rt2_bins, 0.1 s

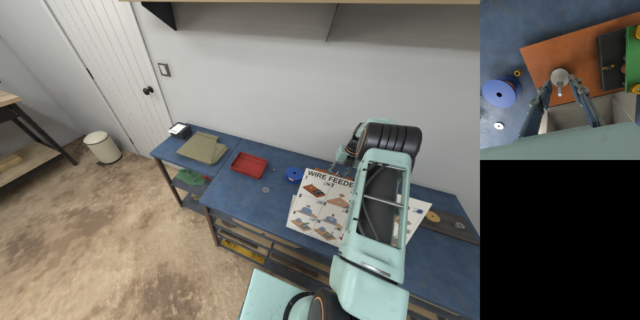R 674 -102 883, 1 0 -100, -3 -100 0, 42. Base. Camera -5 165 1543, 65 26 -71, 37 -93 0

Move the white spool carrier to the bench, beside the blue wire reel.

0 128 128 128 128 128 128 192 128 128 128
